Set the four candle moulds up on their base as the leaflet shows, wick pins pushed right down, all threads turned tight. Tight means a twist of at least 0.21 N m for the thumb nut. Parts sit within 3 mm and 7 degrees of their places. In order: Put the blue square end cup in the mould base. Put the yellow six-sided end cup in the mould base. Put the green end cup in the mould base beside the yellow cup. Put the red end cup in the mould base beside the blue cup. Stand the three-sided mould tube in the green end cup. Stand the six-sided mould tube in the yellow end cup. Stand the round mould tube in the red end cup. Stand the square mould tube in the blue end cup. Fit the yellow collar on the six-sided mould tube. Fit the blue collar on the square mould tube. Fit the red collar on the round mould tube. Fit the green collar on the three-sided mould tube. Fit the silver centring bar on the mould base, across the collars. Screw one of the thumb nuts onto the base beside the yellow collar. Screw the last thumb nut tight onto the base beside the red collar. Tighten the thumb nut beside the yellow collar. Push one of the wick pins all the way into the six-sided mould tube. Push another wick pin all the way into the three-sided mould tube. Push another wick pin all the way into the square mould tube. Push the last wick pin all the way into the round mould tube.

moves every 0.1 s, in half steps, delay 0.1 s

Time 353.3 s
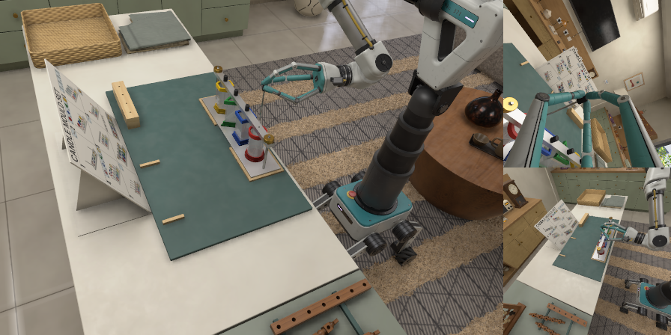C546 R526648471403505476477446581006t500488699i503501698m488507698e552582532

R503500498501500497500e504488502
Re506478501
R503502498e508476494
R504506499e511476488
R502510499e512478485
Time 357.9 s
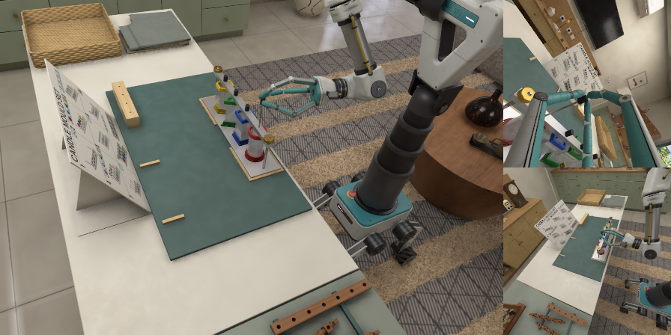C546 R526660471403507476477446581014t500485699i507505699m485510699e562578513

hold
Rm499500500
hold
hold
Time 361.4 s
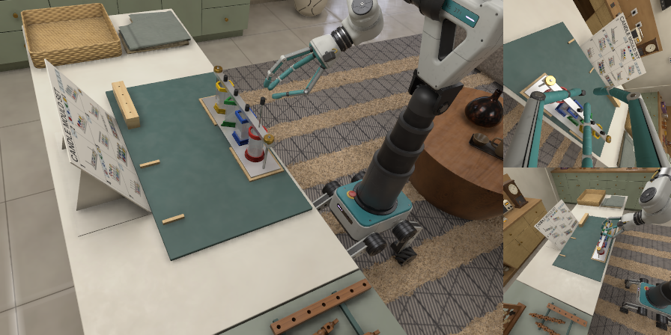C546 R530653472428568484445459573029t500480700i518511699m482510700e565547549

R487496494510498457500
R487494494510500460500
R487496494510500460500
R487496494510500460500
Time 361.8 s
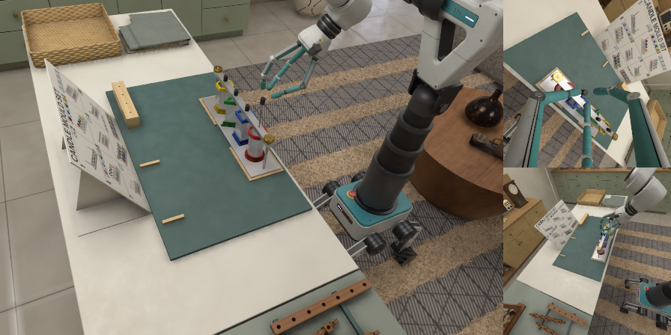C546 R529653472446583487437469571029t500480700i518511699m482510700e561552559

R487496494508498458500
R487498494508498458500
R486498493508498458500
R484498494510500460500
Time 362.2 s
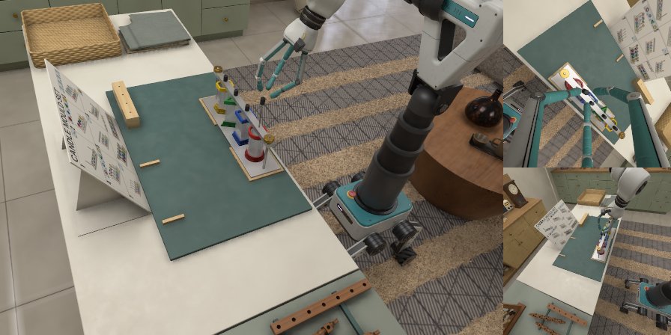C546 R528653471466594492431481570029t500480700i518511699m482510700e557559561

R484498494510500460500
R487500494510500460500
R488502496509500463500
R492508496507500474500
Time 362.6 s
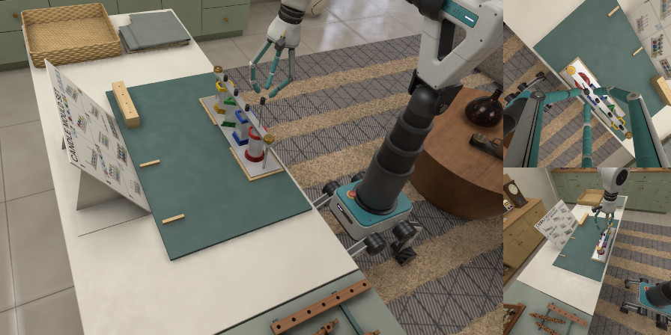C546 R526653471488599497428493569029t500480700i518511699m482510700e554566559

R496514498504500485500
R502514499
hold
hold
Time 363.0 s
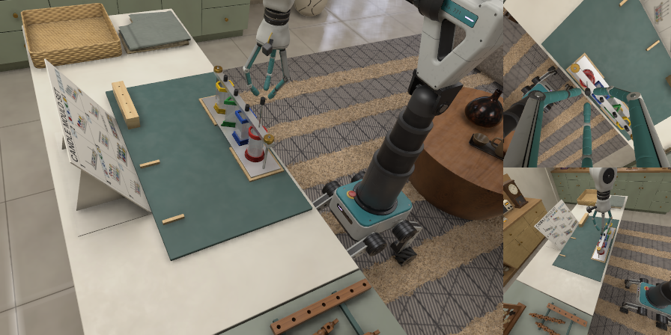C546 R526655471500600500427500569029t500480700i518511699m482510700e552570555

hold
hold
R500516500
R500530500e497508499
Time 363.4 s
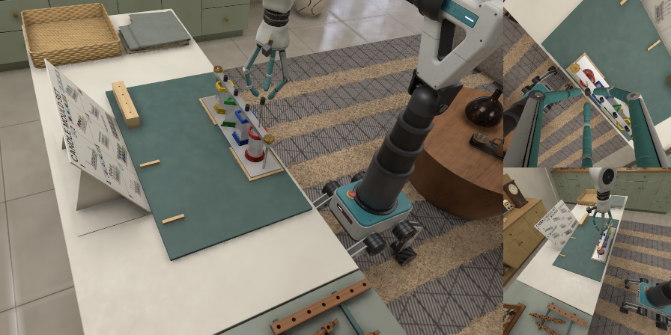C546 R526655471500600500427500569029t500480700i518511699m482510700e552571555

R501540502e496512501
R503538501e496512501
R503526501e497508499
hold
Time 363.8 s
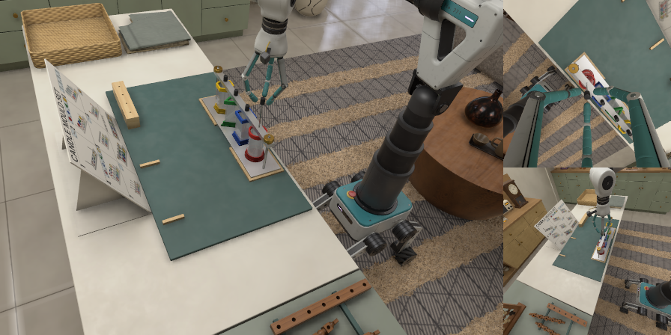C546 R525661471500600500427500569029t500480700i518511699m482510700e551572555

hold
R503502498t500504500i498498500m503498500
R503502498t500506500i496497500m504497500
Rt500506500m504497500
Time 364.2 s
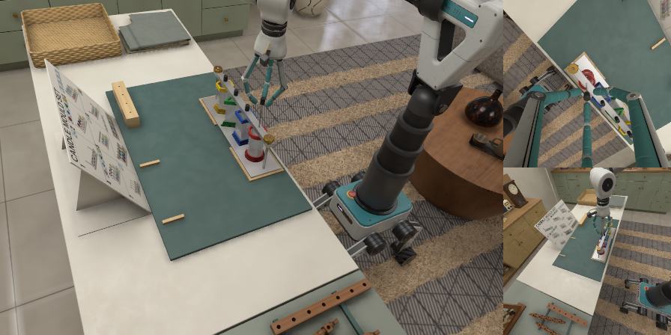C546 R525662471500600500427500569025t500482700i517510699m484509700e551573555

Rt500506500i496498500m505498500
Rt500506500i496498500m505498500
Rt500506500i496498500m505498500
Rt500501500i496498500m504497500
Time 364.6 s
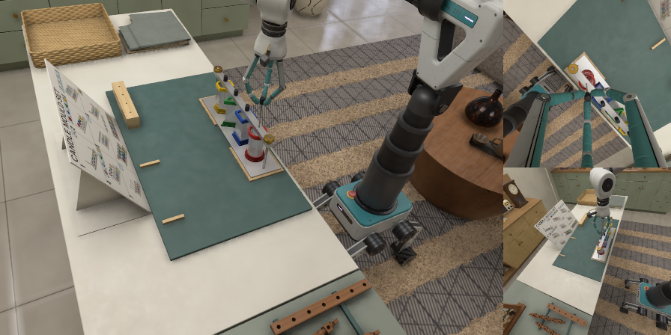C546 R525662471500600500427500569012t500489700i512507699m489507700e551573555

Rt500502499i499499500m502498499
Rt500507497i493496497m507495496
Rt500512495i488493494m513493494
Rt500514495i484491493m516491493
hold
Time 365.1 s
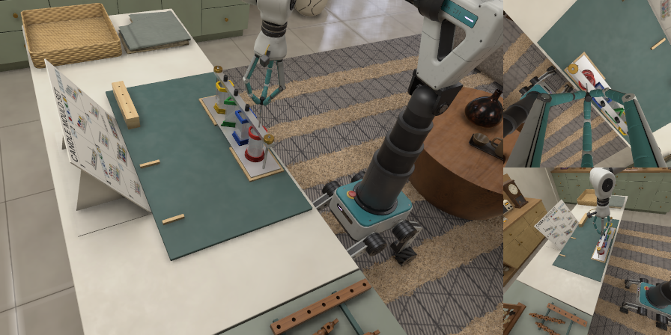C546 R525662471500600500427500569009t500491699i511506699m490506699e551573555

Rt500509497i490494496m511493496
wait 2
R504520499t500511496i486492494m515491494
R503542498t500512496i485491494m516490493
R505568497
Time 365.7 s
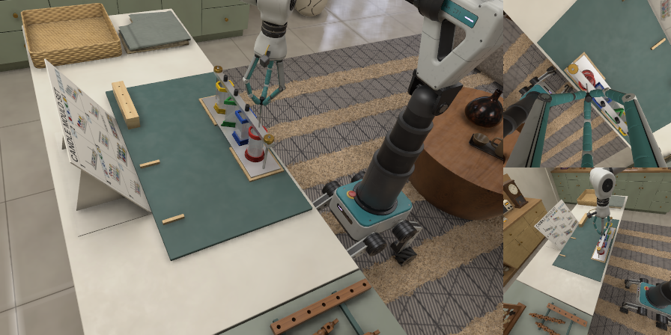C546 R525663471500600500427500569009t500492699i510506699m490506699e551573555

R505586497t500513495i482490493m518489492
R507592496t500515494i480489491m520488491
R508588497t500517493i478488490m522486490
R506574498
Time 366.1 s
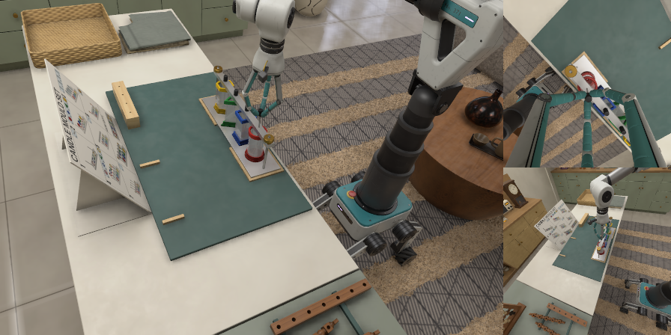C546 R526674470500600500427500569008t500492699i510506699m491506699e549578553

R506560498t500516494i478488490
R503548498m522487490
R504540499
R504530499e498508501
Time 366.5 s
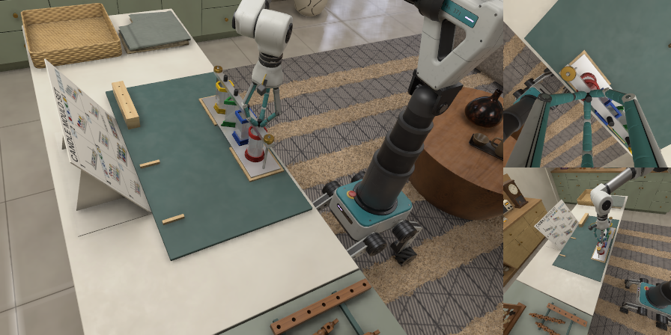C546 R526683470500600500427500569008t500492698i510506699m490506699e548583552

Re500500500
R502514499500498500500
R502514499
hold
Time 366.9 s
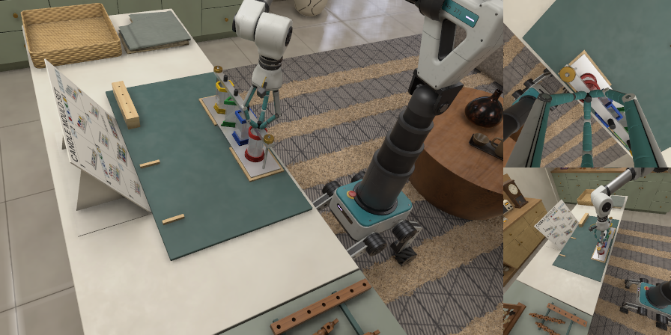C546 R526684470500600500427500569008t500492698i510506698m490506699e548583552

hold
R502508499
R502506499t500512496i484491494m518491493
R502504499t500504499i494497498m506497498
Rt500499500i501500500m499500500
Rt500499500i501501500m499501500
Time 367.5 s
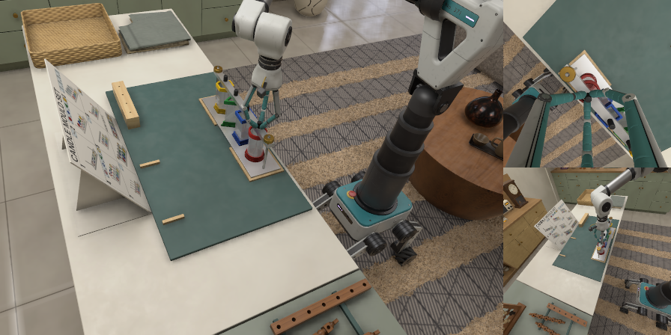C546 R526684470500600500427500568008t500492699i510506698m490506699e548583552

Rt500499500i501501500m499501500
R504504499t500498500i502501500m499501500
Rt500493500i505503500m495503500
Rt500490500i505503500m494504500
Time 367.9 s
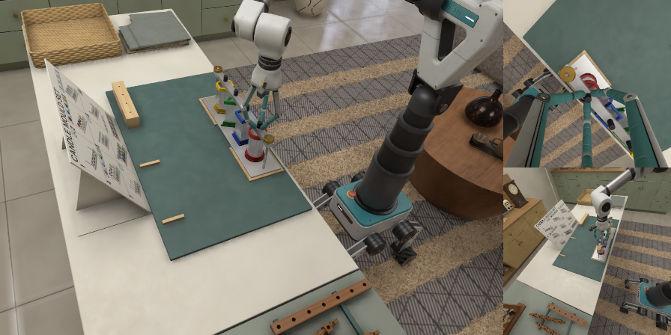C546 R526684470500600500427500568013t500489699i512508699m488507699e548583552

Rt500490501i503502501m493504501
Rt500492501i501500501m494504502
R504500499t500494501
R504482499t500499500i498499499m499500500
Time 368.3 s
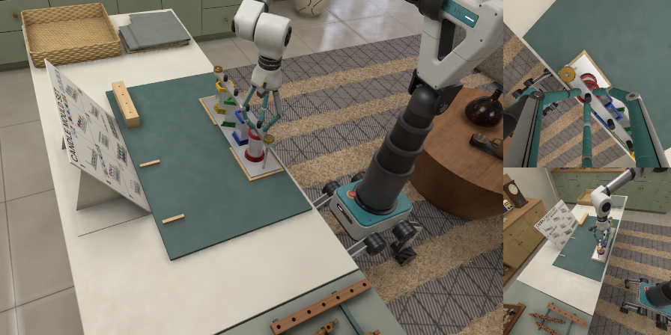C546 R526684470500600500427500568028t500479699i517510700m483510699e548583552

R502456499t500503499i496498498m502498499
R501422497t500493501i507504501m494503501
R495398496t500471502i528516503m475515502
R480386492t500457501i541523501m462522501
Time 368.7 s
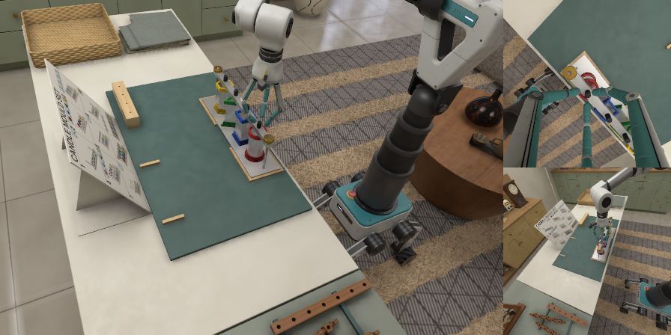C546 R526677470500600500427500568035t500474700i519511699m479512700e548581553

R463384484t500466499i533519499m468518499e516456487
R444394477m483510498
R434410472
R434440472
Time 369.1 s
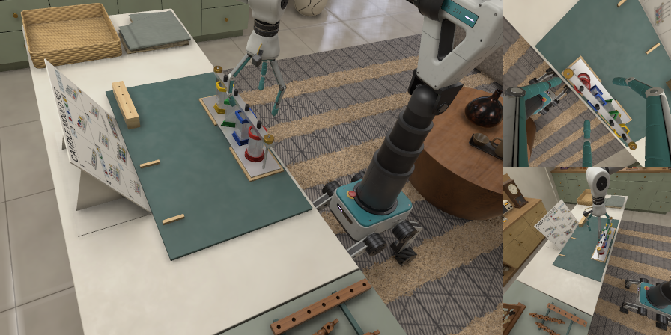C546 R519659468500600500427500568119t500434700i557533700m443533700e551574551

R443470475
R461490485
hold
hold
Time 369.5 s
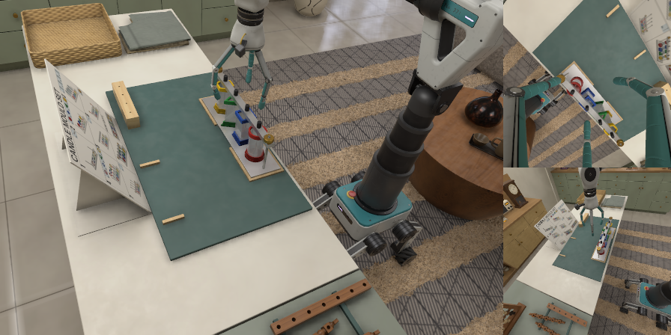C546 R510653464500600500427500568120t500434700i557533700m443533699e551575544

hold
hold
hold
hold
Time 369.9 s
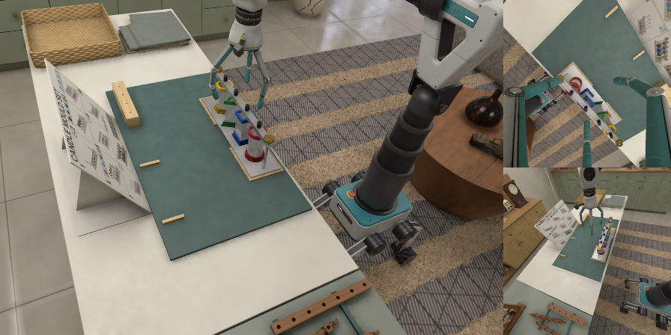C546 R510653464500600500427500568120t500434700i557533700m443533699e551575544

hold
hold
hold
hold
